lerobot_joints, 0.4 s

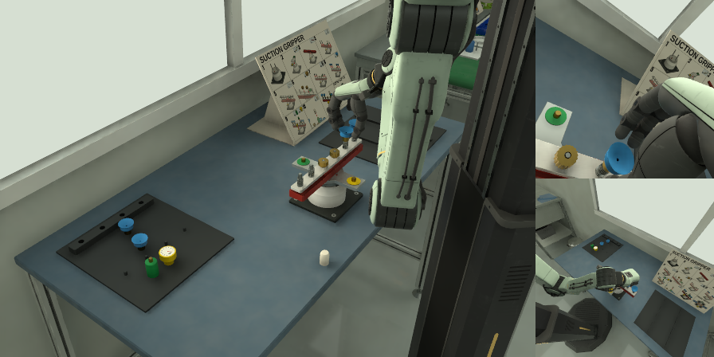R joints 104 2 128 28 -99 -35, 82 -432 192, 1 -5 -100, 53 -84 5, 45, tips 19 24 149, 30 88 150, 8 88 149, -13 50 76. Torso joints 737. Base. Camera 411 812 916, -8 -82 -57, -100 10 -1
{"j1.pos": 104.4, "j2.pos": 1.9, "j3.pos": 128.1, "j4.pos": 27.6, "j5.pos": -98.7, "j6.pos": -34.9, "grip.pos": 39, "thumb_x.pos": 19.2, "thumb_y.pos": 23.6, "thumb_z.pos": 148.5, "index_x.pos": 30.5, "index_y.pos": 88.0, "index_z.pos": 149.6, "middle_x.pos": 8.1, "middle_y.pos": 88.0, "middle_z.pos": 149.3, "ring_x.pos": -13.4, "ring_y.pos": 49.5, "ring_z.pos": 75.5, "t1.pos": 736.9, "forward.pos": 0.0, "left.pos": 0.0, "turn_left.pos": 0.0}

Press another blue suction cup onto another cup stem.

{"j1.pos": 97.9, "j2.pos": 1.9, "j3.pos": 133.4, "j4.pos": 26.2, "j5.pos": -102.9, "j6.pos": -30.1, "grip.pos": 41, "thumb_x.pos": 19.3, "thumb_y.pos": 22.8, "thumb_z.pos": 148.6, "index_x.pos": 30.4, "index_y.pos": 88.8, "index_z.pos": 149.6, "middle_x.pos": 8.2, "middle_y.pos": 88.9, "middle_z.pos": 149.4, "ring_x.pos": -13.4, "ring_y.pos": 48.5, "ring_z.pos": 79.5, "t1.pos": 736.9, "forward.pos": 0.4, "left.pos": 0.0, "turn_left.pos": 0.0}
